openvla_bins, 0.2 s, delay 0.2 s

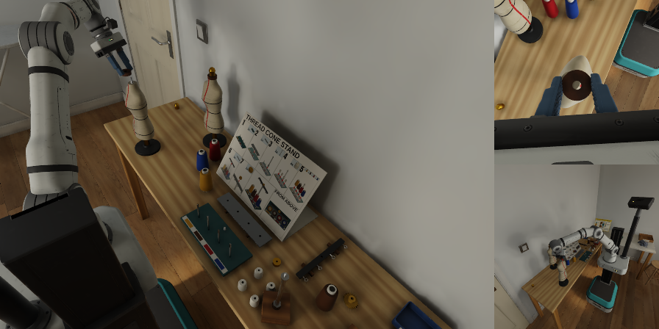R -457 -355 1106, 40 79 46, -43 61 -67, 35. Base. Camera 919, 5 -72 -69

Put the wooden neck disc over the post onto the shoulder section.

129 134 135 128 128 128 59 128 128 128
